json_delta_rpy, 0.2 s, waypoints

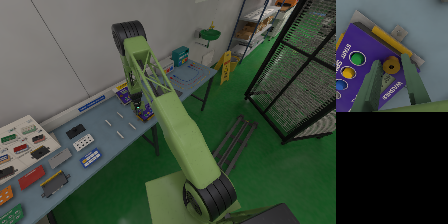R 810 182 38, 0 0 -100, 15 99 0, 32. Base. Camera 14 171 934, 63 -20 -75, -30 -95 0

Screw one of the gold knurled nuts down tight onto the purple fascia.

{"arm": {"rotation": {"roll": 0.0, "pitch": 0.0, "yaw": 3.0}, "grip": 0.16}}
